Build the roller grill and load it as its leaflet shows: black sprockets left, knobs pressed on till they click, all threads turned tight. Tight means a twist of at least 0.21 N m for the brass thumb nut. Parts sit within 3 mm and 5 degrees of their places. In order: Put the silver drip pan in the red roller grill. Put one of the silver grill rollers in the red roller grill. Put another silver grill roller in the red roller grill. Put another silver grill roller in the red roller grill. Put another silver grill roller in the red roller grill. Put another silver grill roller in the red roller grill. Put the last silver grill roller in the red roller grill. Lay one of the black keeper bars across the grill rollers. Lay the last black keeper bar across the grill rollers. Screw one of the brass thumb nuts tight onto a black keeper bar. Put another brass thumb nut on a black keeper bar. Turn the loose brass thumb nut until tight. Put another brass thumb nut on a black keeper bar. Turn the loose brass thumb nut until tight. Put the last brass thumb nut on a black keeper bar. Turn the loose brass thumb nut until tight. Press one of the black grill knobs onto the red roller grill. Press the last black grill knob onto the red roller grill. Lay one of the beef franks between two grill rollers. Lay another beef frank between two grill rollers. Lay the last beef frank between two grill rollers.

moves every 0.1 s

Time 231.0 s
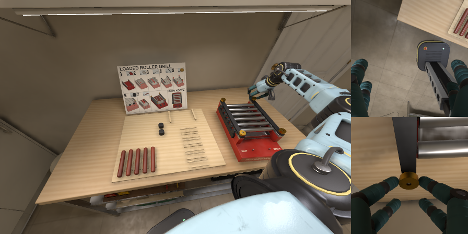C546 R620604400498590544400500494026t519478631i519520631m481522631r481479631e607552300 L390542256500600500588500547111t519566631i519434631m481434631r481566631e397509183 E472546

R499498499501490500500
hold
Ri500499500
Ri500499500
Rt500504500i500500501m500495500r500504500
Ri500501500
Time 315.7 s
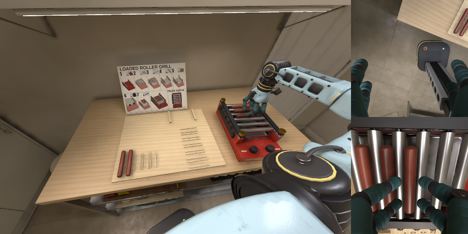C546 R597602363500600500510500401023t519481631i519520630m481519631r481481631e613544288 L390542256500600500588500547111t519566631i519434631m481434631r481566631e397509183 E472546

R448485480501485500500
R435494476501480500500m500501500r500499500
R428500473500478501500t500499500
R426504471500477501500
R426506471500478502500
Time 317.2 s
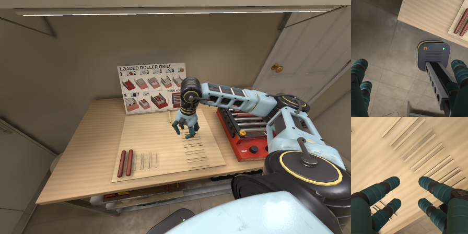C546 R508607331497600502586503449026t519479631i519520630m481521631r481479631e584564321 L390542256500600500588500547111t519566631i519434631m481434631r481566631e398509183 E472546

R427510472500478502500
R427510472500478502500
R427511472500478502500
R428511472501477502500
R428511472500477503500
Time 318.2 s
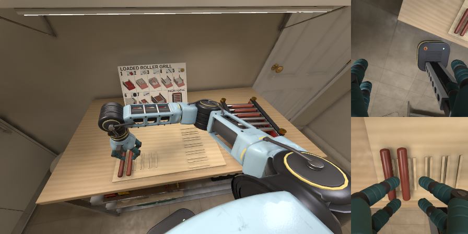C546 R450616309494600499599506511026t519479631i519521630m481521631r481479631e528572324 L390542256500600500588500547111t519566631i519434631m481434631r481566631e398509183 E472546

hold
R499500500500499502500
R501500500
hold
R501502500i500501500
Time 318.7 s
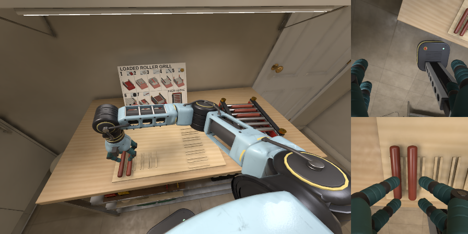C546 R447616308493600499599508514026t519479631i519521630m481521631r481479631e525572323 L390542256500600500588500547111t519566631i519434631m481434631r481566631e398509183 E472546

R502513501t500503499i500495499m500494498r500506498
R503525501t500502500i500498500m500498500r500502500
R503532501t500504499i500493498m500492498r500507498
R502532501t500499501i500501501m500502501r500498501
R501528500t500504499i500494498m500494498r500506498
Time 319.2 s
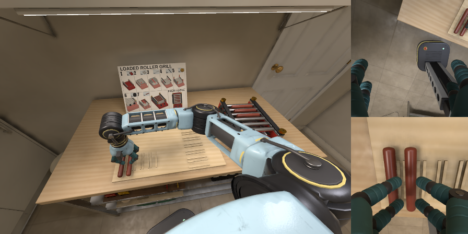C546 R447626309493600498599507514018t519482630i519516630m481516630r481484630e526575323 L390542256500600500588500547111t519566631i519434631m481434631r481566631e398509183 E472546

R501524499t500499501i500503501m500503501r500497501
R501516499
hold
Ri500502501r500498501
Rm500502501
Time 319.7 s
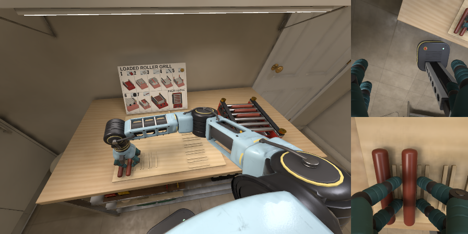C546 R447632309493600499599508514021t519481631i519518630m481517630r481482631e527578322 L390542256500600500588500547111t519566631i519434631m481434631r481566631e398509183 E472546

hold
Ri500502501m500503501
hold
hold
Ri500502501m500504501
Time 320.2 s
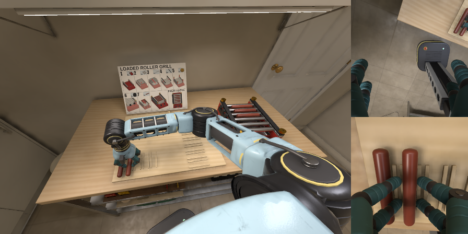C546 R447632309493600499599508514021t519481631i519518631m481518630r481481631e527578322 L390542256500600500588500547111t519566631i519434631m481434631r481566631e398509183 E472546

hold
Rm500504502
hold
hold
Ri500502501
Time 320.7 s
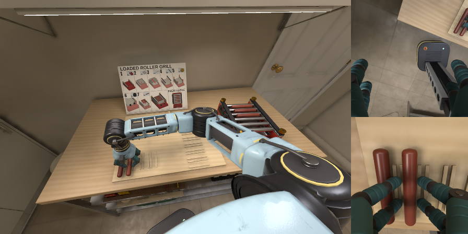C546 R447632309493600499599508514022t519481631i519519631m481519631r481481631e527578322 L390542256500600500588500547111t519566631i519434631m481434631r481566631e398509183 E472546

Rt500505500i500496501m500497501r500504500
Ri500495500m500495500r500505500
Rt500505500i500494500m500494500
Rt500501500i500498499m500497499r500501500
Rt500504498i500493497m500493497r500505498
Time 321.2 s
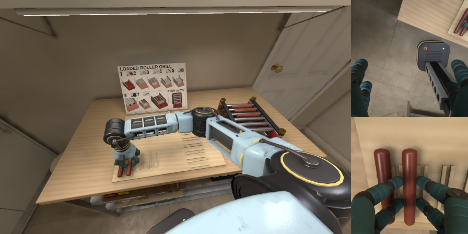C546 R447632309493600499599507514017t519484632i519517632m481517632r481484631e526578322 L390542256500600500588500547111t519566631i519434631m481434631r481566631e398509183 E472546

Rt500507497i500488495m500488495r500510496
R501500499t500510496i500485494m500485494r500513494
R500490499t500509497m500487495r500513495
R502479500
R514469504500504501500m500487495
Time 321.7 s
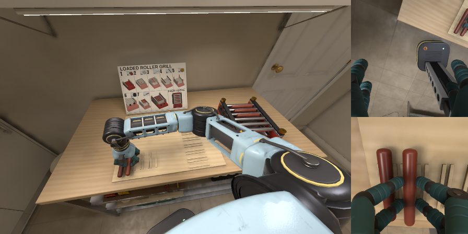C546 R447629309492600499599508514014t519486631i519516631m481515631r481485630e527577322 L390542256500600500588500547111t519566631i519434631m481434631r481566631e398509183 E472546

R532466509500509500500
R551468514500515500500
R564473518500519499500
R572477521500522498500
R574479522499523498500
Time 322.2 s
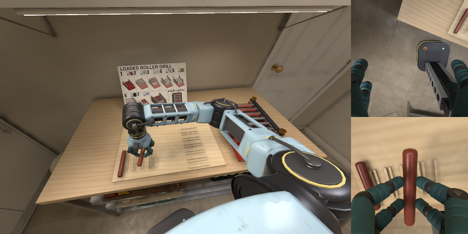C546 R467617315492600501599508493014t519486631i519516631m481515631r481485630e546573328 L390542256500600500588500547111t519566631i519434631m481434631r481566631e398509183 E472546

R575481521499523497500
R575482521499522497500
R576483521499522497500
R576484522499522498500
R576485522499522498500
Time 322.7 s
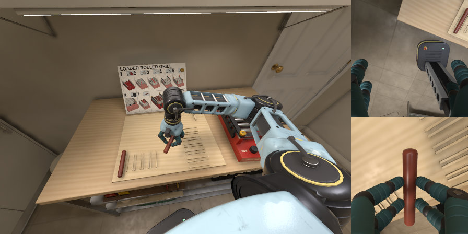C546 R498609324494600502592507461014t519486631i519516631m481515631r481485630e577567324 L390542256500600500588500547111t519566631i519434631m481434631r481566631e398509183 E472546

R576485522499522498500
R576485522499522498500
R576486521499523498500
R576486521499523498500
R576487521499523498500
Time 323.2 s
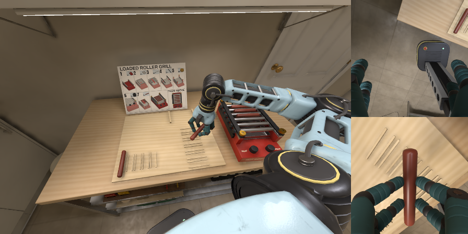C546 R530603334496600503574505433014t519486631i519516631m481515631r481485630e604554305 L390542256500600500588500547111t519566631i519434631m481434631r481566631e397509183 E472546

R575487522499523498500
R575487522499523498500e523476454
R575488522499523498500e517482459
R576489522499523499500
R576491521499523499500
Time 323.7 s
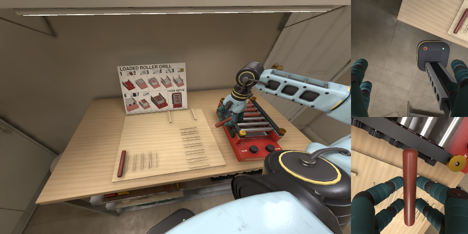C546 R563598344498600502547502412014t519486631i519516631m481515631r481485630e614543285 L390542256500600500588500547111t519566631i519434631m481434631r481566631e397509183 E472546

R576492521499524499500
R574494521499524498500
R570496520500524498500
R558501516500520498500e501501498
R543506511500516499500
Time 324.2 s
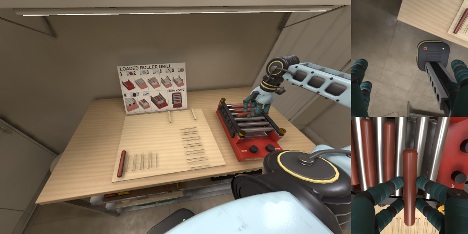C546 R593596353499600501514501401014t519486631i519516631m481515631r481485630e615540279 L390542256500600500588500547111t519566631i519434631m481434631r481566631e397509183 E472546

R525506506500509499500
hold
hold
hold
hold
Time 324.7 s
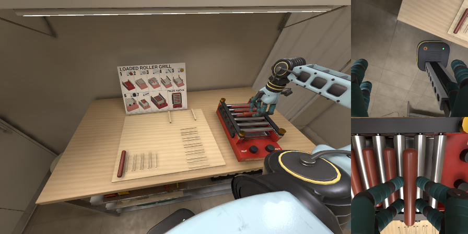C546 R600598354500600500506500400014t519486631i519516631m481515631r481485630e615541279 L390542256500600500588500547111t519566631i519434631m481434631r481566631e397509183 E472546

R499509499500499499500
R499518499500498498500
R499522499
R500519498
R500516498
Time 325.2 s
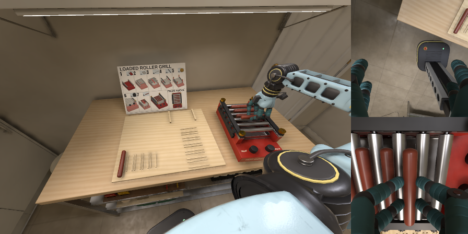C546 R599604354501600500508500400014t519486631i519516631m481515631r481485630e615541280 L390542256500600500588500547111t519566631i519434631m481434631r481566631e397509183 E472546

R500514499
R500509499
hold
hold
hold
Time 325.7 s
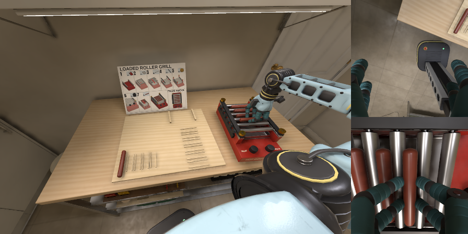C546 R600608355501600500508500400014t519486631i519516631m481515631r481485630e615541281 L390542256500600500588500547111t519566631i519434631m481434631r481566631e397509183 E472546

hold
Rt500504498i500493498m500494498r500506498
R500501499t500499500i500499500m500500501r500499500
Rt500498500i500502500m500502500r500498500
R500498499t500496500i500504500m500504500r500496500
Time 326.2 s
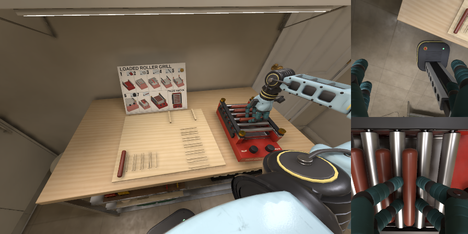C546 R600608355501600500508500400017t519484631i519517631m481515631r481483631e615541281 L390542256500600500588500547111t519566631i519434631m481434631r481566631e397509184 E472546

R500488499i500504500m500505500r500497500
R497477498
R482473494500495500500t500498500
R463476488500490500500t500498500r500499500
R443486482500484500500m500501500e500503502
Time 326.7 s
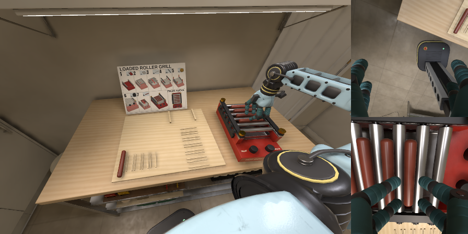C546 R594600353501600501513500401025t519480631i519520631m481520631r481480631e615540280 L390542256500600500588500547111t519566631i519434631m481434631r481566631e397509183 E472546

R430494479500480500500r500499500e499506508
R424501477500478500500e496509517
R422504476499478501500e494512524
R421506475499478501500
R421506475499478501500
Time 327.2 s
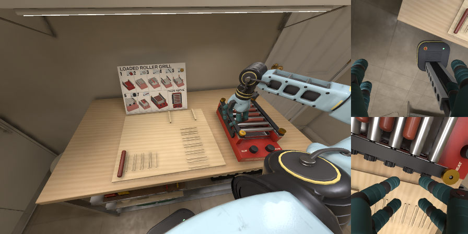C546 R563600344502600501542500409025t519479631i519521631m481521631r481479631e613544287 L390542256500600500588500547111t519566631i519434631m481434631r481566631e397509183 E472546

R421507475499478501500
R421508475499478502500
R421509475499478502500
R422509476500478502500
R422509476500478501500
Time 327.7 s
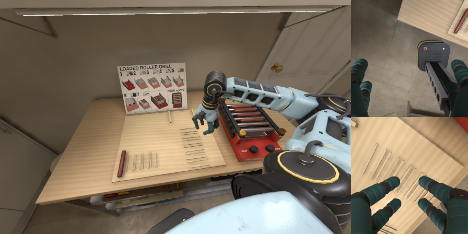C546 R529604334501600501569500428025t519479631i519521631m481521631r481479631e600556309 L390542256500600500588500547111t519566631i519434631m481434631r481566631e398509183 E472546

R422509476500478501500e437531547
R422509475500478501500e429526541
R422510475500478501500e426522533
R422510475500478501500e423517526
R423510476500478501500e422507519
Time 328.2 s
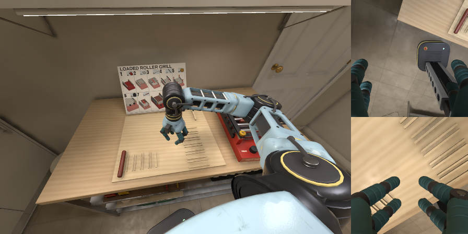C546 R496608324501600500589499454025t519479631i519521631m481521631r481479631e570568326 L390542256500600500588500547111t519566631i519434631m481434631r481566631e398509183 E472546

R423510476500478501500e423501512
R423510476500478502500e423499504
R423511476500478502500e424500496
R424511477500478502500
R426510478500477502500
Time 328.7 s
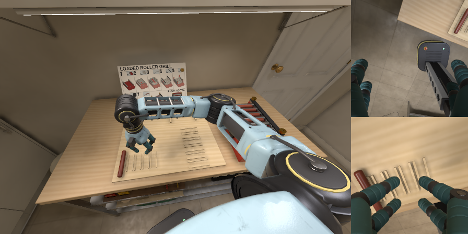C546 R462613314501600500599499486026t519479631i519521631m481521631r481479631e536568328 L390542256500600500588500547111t519566631i519434631m481434631r481566631e398509183 E472546

R430510479500477502500
R442508482501480502500
R457507487501485502500
R476504493501491502500
R490501498500496502500
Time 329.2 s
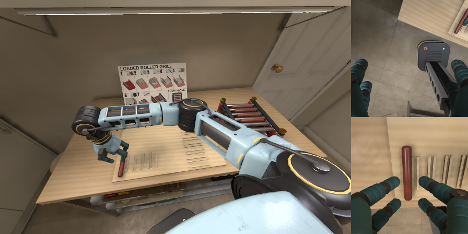C546 R439616307501600500599499513026t519479631i519521631m481521631r481479631e514566319 L390542256500600500588500547111t519566631i519434631m481434631r481566631e399509183 E472546

hold
hold
hold
hold
hold
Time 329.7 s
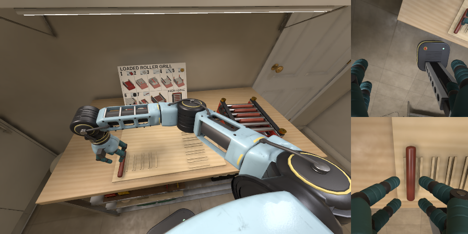C546 R437616307500600500599500514026t519479631i519521631m481521631r481479631e513566319 L390542256500600500588500547111t519566631i519434631m481434631r481566631e398509183 E472546

R502500500
R503500501
hold
hold
hold
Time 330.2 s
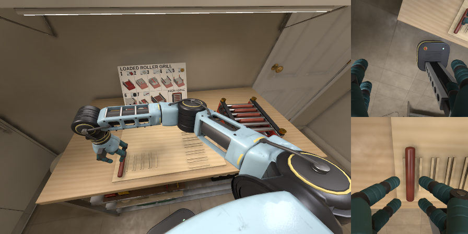C546 R438616308500600500599500514026t519479631i519521631m481521631r481479631e514566319 L390542256500600500588500547111t519566631i519434631m481434631r481566631e398509183 E472546

R502512499i500499500m500499500
R503524499t500504499i500493498m500493498r500506499
R503532500t500499500i500499500m500499500r500500501
R502531500t500504499i500493498m500493498r500506498
R502528500t500500501i500502501m500502501r500499501
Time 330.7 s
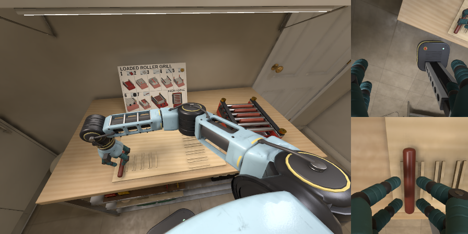C546 R438627308500600500599500514019t519481630i519516630m481517630r481483630e514570318 L390542256500600500588500547111t519566631i519434631m481434631r481566631e398509183 E472546

R502524499
R502515499m500503501r500498501
R501507499
hold
hold
hold
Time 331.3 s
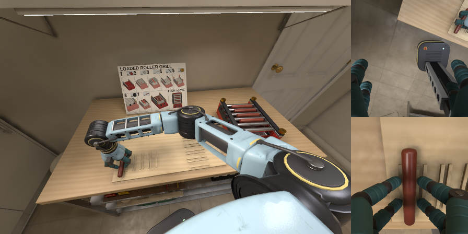C546 R438632308500600500599500514022t519481631i519519631m481519631r481481631e514573317 L390542256500600500588500547111t519566631i519434631m481434631r481566631e398509183 E472546

Rt500506500i500495500m500495500r500505500
hold
Rt500506500r500505500
Rt500502499i500497499m500498499r500503499
R502500500t500505497i500492497m500493497r500508497
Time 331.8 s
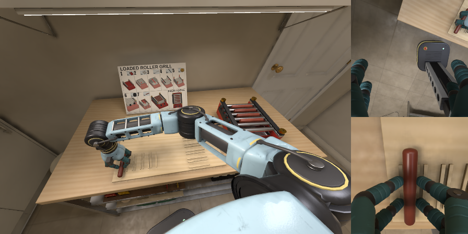C546 R438632308500600500599500514017t519485632i519517632m481517631r481484632e514573317 L390542256500600500588500547111t519566631i519434631m481434631r481566631e398509183 E472546

Rt500508496i500487495m500488495r500512495
R502493500t500509496i500486494m500487495r500513494
R501481499i500487495
R511470502500503500500r500512495
R529466505500507500500
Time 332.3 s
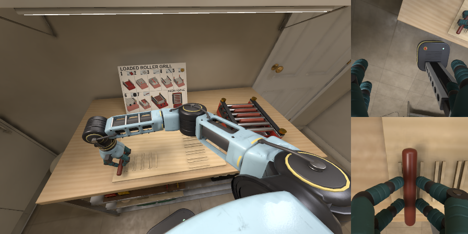C546 R440626308500600500599500512014t519486630i519516631m481516631r481485630e515571318 L390542256500600500588500547111t519566631i519434631m481434631r481566631e398509183 E472546

R549467511500513500500
R565471515500518500500
R574476517500521499500
R578479518499522499500
R578481517499522499500
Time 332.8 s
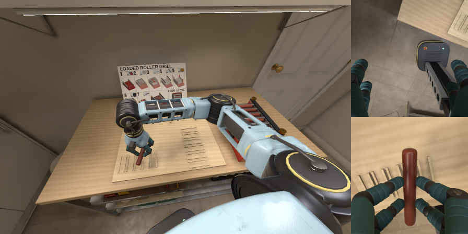C546 R467614314498600501599502485014t519486630i519516631m481516631r481485630e540568328 L390542256500600500588500547111t519566631i519434631m481434631r481566631e398509183 E472546

R579482517499522498500
R580483517499522498500
R580484518499522498500
R580484518499522498500
R580485518499522498500
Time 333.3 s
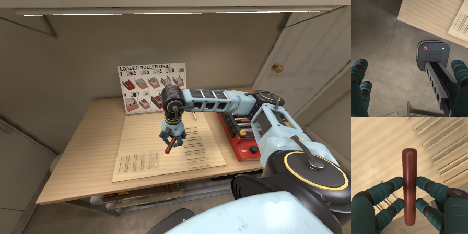C546 R501607322499600500589501454014t519486630i519516631m481516631r481485630e574564326 L390542256500600500588500547111t519566631i519434631m481434631r481566631e398509183 E472546

R580485518500522499500
R580486518500522499500
R580487517500522499500
R580487517499523498500
R580487517499523498500
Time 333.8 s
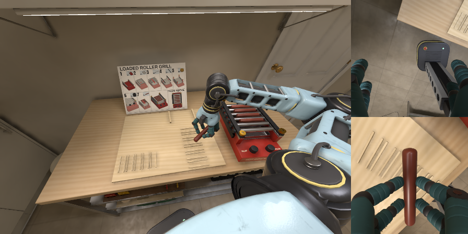C546 R534601330499600500569501427014t519486630i519516631m481516631r481485630e604553305 L390542256500600500588500547111t519566631i519434631m481434631r481566631e397509183 E472546

R580487518500523499500
R580488518500523499500
R580489517500523499500e519482446
R580490517500523499500
R581492517500523499500
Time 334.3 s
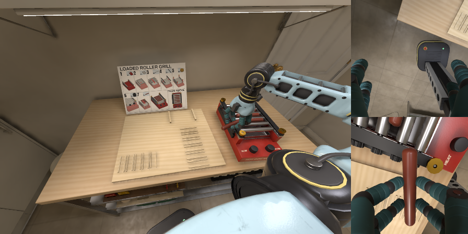C546 R568597338499600500541500409014t519486630i519516631m481516631r481485630e616543279 L390542256500600500588500547111t519566631i519434631m481434631r481566631e397509184 E472546

R580493517500524499500
R578496517500524499500
R568499515501522499500e501497488
R553504511501518499500
R535506507501512498500
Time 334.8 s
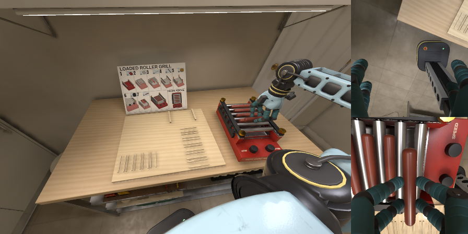C546 R597596345499600500510500401014t519486630i519516631m481516631r481485630e617540270 L390542256500600500588500547111t519566631i519434631m481434631r481566631e397509183 E472546

R518505503
R507502500500503499500t500507498i500487495m500487495r500511496
R501500499
hold
hold
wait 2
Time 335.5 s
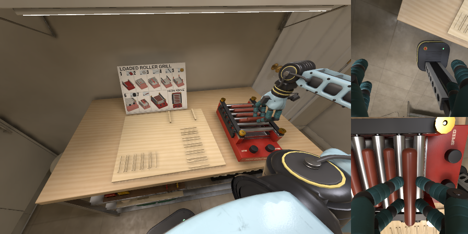C546 R600597345500600500506500400014t519485631i519516631m481515631r481485631e617540270 L390542256500600500588500547111t519566631i519434631m481434631r481566631e397509183 E472546

R499499498
hold
hold
R499499499
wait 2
R500509499500499499500
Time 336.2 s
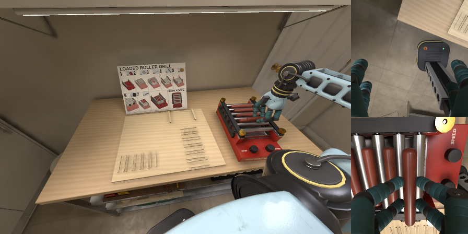C546 R600597345500600500506500400014t519485631i519516631m481515631r481485631e617540270 L390542256500600500588500547111t519566631i519434631m481434631r481566631e397509183 E472546

R500518499
R499522499
R499519499
R499516499
R500514499
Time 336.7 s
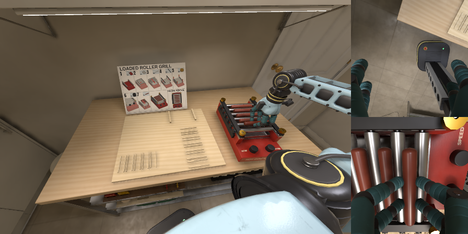C546 R600605345501600500507500400014t519485631i519516631m481515631r481485631e616540271 L390542256500600500588500547111t519566631i519434631m481434631r481566631e397509183 E472546

R500509499
hold
hold
hold
hold
R500500499t500504499i500493498m500494498r500506498
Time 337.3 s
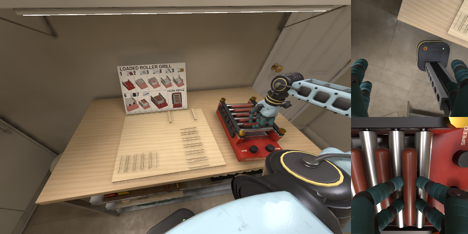C546 R600608345501600500507500400014t519485631i519516631m481515631r481485631e616540272 L390542256500600500588500547111t519566631i519434631m481434631r481566631e397509184 E472546

R500501499t500499500i500499500m500499500r500499500
R500500499t500498500i500502500m500502500r500498500
R500498499t500496500i500504500m500504500r500496500
R500488499i500504500m500504500
R499475497t500497500e501501495
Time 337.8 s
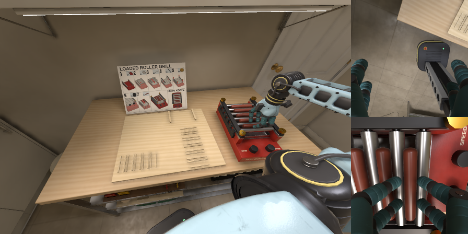C546 R600606345501600500507500400022t519481631i519519631m481519631r481481631e616540271 L390542256500600500588500547111t519566631i519434631m481434631r481566631e397509183 E472546

R492463487r500498500
R484458474i500501500m500501500
R476459458t500499500
R470463449r500499500
R472472451e498496464
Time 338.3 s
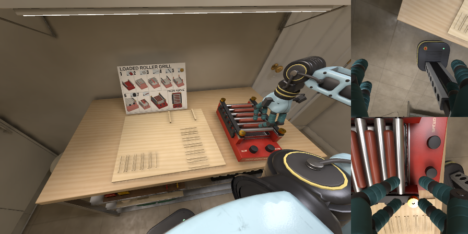C546 R591589332502600501507501400026t519479631i519521631m481520631r481480631e617538261 L390542256500600500588500547111t519566631i519434631m481434631r481566631e397509184 E472546

R478481461499500501500e498500472
R487490477
hold
hold
hold
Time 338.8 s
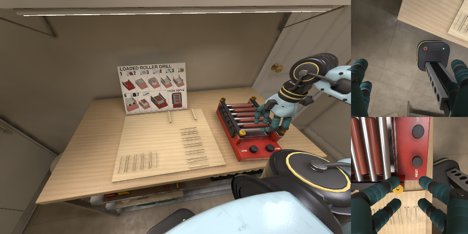C546 R587586324501600501507501400026t519479631i519521631m481520631r481479631e616538254 L390542256500600500588500547111t519566631i519434631m481434631r481566631e397509184 E472546

hold
hold
hold
hold
R500500499
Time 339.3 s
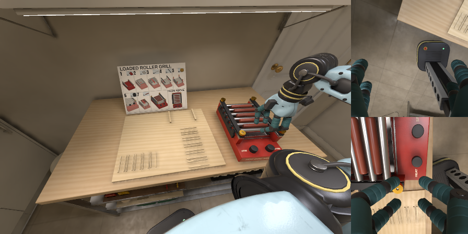C546 R587586324501600500507500400026t519479631i519521631m481520631r481479631e616538254 L390542256500600500588500547111t519566631i519434631m481434631r481566631e397509184 E472546

hold
hold
